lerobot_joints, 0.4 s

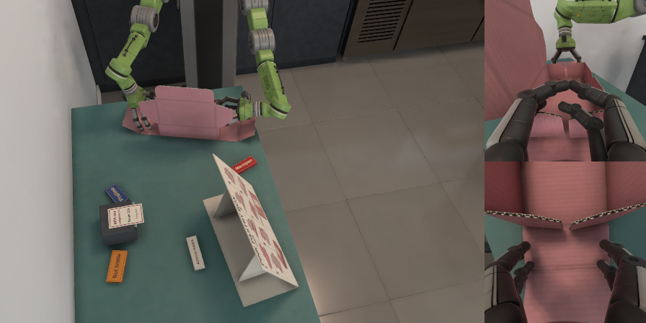R joints 7 3 64 27 60 -119 36, 563 -172 24, 1 33 -94, 100 -2 0, 107, tips 18 -62 147, 18 61 147, -18 61 147, -18 -62 147. L joints 18 22 26 31 126 -132 29, 562 107 92, 2 -99 -15, -100 -1 -9, 0, tips 18 11 143, 18 -1 141, -18 -39 147, -18 -3 139. Torso joints 664. Base. Camera 1804 252 1428, -60 -1 -80, -8 100 4
{"right_j1.pos": 6.9, "right_j2.pos": 3.2, "right_j3.pos": 64.3, "right_j4.pos": 27.2, "right_j5.pos": 59.9, "right_j6.pos": -118.9, "right_j7.pos": 36.3, "right_grip.pos": 85, "right_thumb_x.pos": 18.4, "right_thumb_y.pos": -61.8, "right_thumb_z.pos": 146.9, "right_index_x.pos": 18.4, "right_index_y.pos": 61.3, "right_index_z.pos": 147.0, "right_middle_x.pos": -18.4, "right_middle_y.pos": 61.4, "right_middle_z.pos": 146.8, "right_ring_x.pos": -18.4, "right_ring_y.pos": -61.5, "right_ring_z.pos": 147.0, "left_j1.pos": 18.2, "left_j2.pos": 21.7, "left_j3.pos": 25.6, "left_j4.pos": 30.8, "left_j5.pos": 126.2, "left_j6.pos": -131.9, "left_j7.pos": 28.7, "left_grip.pos": 0, "left_thumb_x.pos": 18.4, "left_thumb_y.pos": 11.5, "left_thumb_z.pos": 142.6, "left_index_x.pos": 18.4, "left_index_y.pos": -0.8, "left_index_z.pos": 140.6, "left_middle_x.pos": -18.4, "left_middle_y.pos": -39.1, "left_middle_z.pos": 146.8, "left_ring_x.pos": -18.4, "left_ring_y.pos": -3.3, "left_ring_z.pos": 139.1, "t1.pos": 663.9, "forward.pos": 0.0, "left.pos": 0.0, "turn_left.pos": 0.0}

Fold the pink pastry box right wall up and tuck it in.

{"right_j1.pos": 7.0, "right_j2.pos": 3.0, "right_j3.pos": 63.4, "right_j4.pos": 27.5, "right_j5.pos": 59.7, "right_j6.pos": -117.8, "right_j7.pos": 35.4, "right_grip.pos": 85, "right_thumb_x.pos": 18.4, "right_thumb_y.pos": -61.7, "right_thumb_z.pos": 146.9, "right_index_x.pos": 18.4, "right_index_y.pos": 61.7, "right_index_z.pos": 146.9, "right_middle_x.pos": -18.4, "right_middle_y.pos": 57.5, "right_middle_z.pos": 147.8, "right_ring_x.pos": -18.4, "right_ring_y.pos": -49.6, "right_ring_z.pos": 149.4, "left_j1.pos": 17.9, "left_j2.pos": 24.2, "left_j3.pos": 23.2, "left_j4.pos": 28.8, "left_j5.pos": 125.6, "left_j6.pos": -131.5, "left_j7.pos": 27.6, "left_grip.pos": 0, "left_thumb_x.pos": 18.4, "left_thumb_y.pos": 6.4, "left_thumb_z.pos": 142.9, "left_index_x.pos": 18.4, "left_index_y.pos": -2.3, "left_index_z.pos": 141.2, "left_middle_x.pos": -18.4, "left_middle_y.pos": -32.7, "left_middle_z.pos": 146.0, "left_ring_x.pos": -18.4, "left_ring_y.pos": 2.6, "left_ring_z.pos": 142.4, "t1.pos": 663.0, "forward.pos": 0.1, "left.pos": 0.0, "turn_left.pos": 0.0}
